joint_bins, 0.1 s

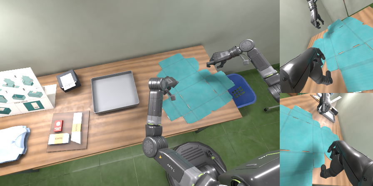R joints 65 31 -36 54 83 -82 -60, 620 -248 83, 2 7 -100, 38 92 7, 30, tips 16 15 113, 16 76 108, 6 44 74, -10 40 66, -21 39 59. L joints 58 22 -36 75 73 -81 -42, 574 101 81, 2 -6 -100, -31 95 -6, 27, tips 16 -17 108, 16 -76 108, 6 -43 74, -10 -40 66, -21 -39 59. Torso joints 255. Base. Camera 245 412 910, 41 -14 -90, -36 -93 -3

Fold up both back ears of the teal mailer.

130 123 128 113 127 131 118 76 128 128 128 128 128 128 128 128 128 128 128 128 128 128 128 127 125 127 120 127 132 122 78 128 128 128 128 128 128 128 129 128 128 128 128 128 128 128 128 128 128 128
